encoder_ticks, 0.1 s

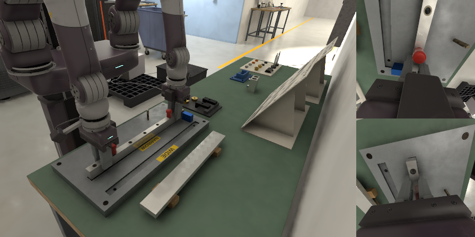R joints 3 38 15 116 0 11 -93, 391 -205 28, -1 0 -100, -100 -1 1, 19. L joints -12 32 27 108 -1 14 -77, 388 123 27, -1 0 -100, -100 -1 1, 19. Torso joints 801. Base. Camera 799 -440 453, -48 69 -54, 80 60 5
2079,2479,2219,3370,2048,2175,987,19,1917,2410,2352,3279,2040,2202,1169,19,801,0,0,2048

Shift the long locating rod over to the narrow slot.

2078,2486,2222,3366,2049,2169,987,0,1918,2415,2356,3277,2043,2193,1165,0,801,0,0,2048
